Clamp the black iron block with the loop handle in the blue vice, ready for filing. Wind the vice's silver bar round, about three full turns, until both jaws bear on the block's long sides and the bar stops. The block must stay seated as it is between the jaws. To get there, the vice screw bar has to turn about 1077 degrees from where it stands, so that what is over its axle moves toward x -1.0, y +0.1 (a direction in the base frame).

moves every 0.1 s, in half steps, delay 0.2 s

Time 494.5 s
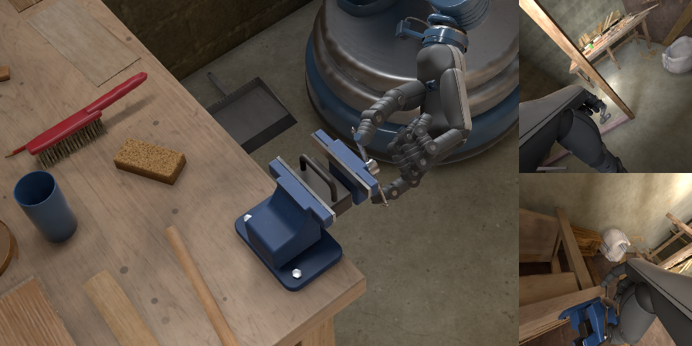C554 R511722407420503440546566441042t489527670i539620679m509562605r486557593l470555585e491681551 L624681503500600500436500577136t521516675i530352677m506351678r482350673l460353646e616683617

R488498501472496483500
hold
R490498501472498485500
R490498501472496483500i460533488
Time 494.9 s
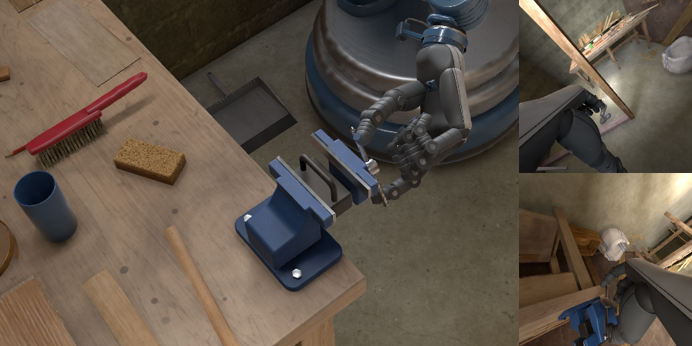C554 R511722407420503440547565440042t489527670i539620679m509562605r486557593l470555585e489680550 L624681503500600500436500577136t521516675i530352677m506351678r482350673l460353646e616683617

hold
R490498501472496485500
hold
R490498501472496485500
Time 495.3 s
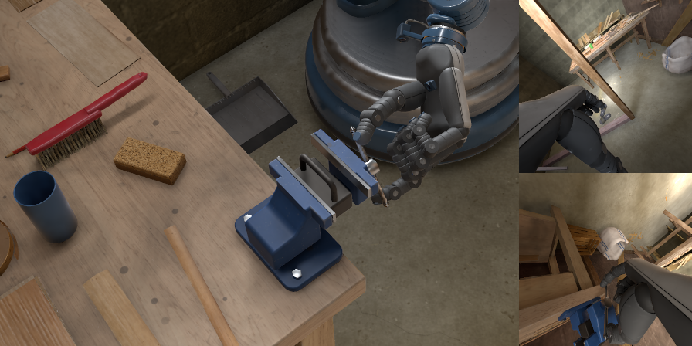C554 R511722407420503440548564439042t488527670i539619679m509562605r486557593l470555585e489680551 L624681503500600500436500577136t521516675i530352677m506351678r482350673l460353646e616683617

hold
R488498501472496485500
Rt528472503i460534488
hold
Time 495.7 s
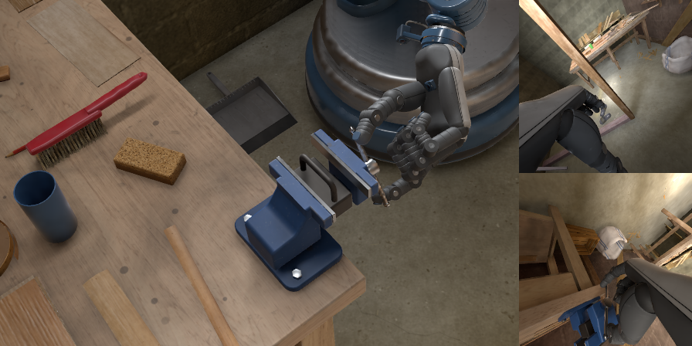C554 R511723407420503440549562438042t488527670i539619679m509562605r486557593l470555585e490680551 L624681503500600500436500577136t521516675i530352677m506351678r482350673l460353646e616683617

R490498499472496487500
hold
R490496499472496487500
hold
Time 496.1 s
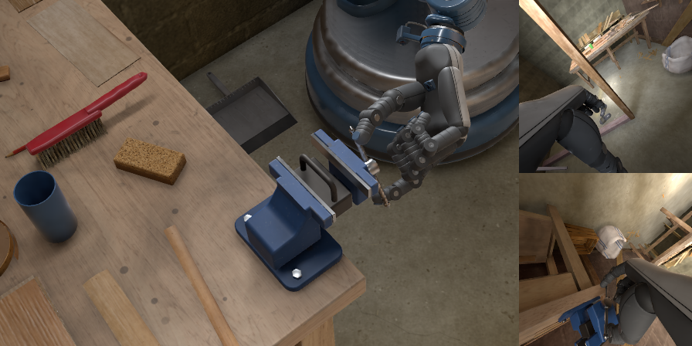C554 R511723407420504440549560437042t488527670i538619679m509562605r486557593l470555585e490680552 L624681503500600500436500577136t521516675i530352677m506351678r482350673l460353646e616683617

R488496501472496487500
hold
hold
R490496499
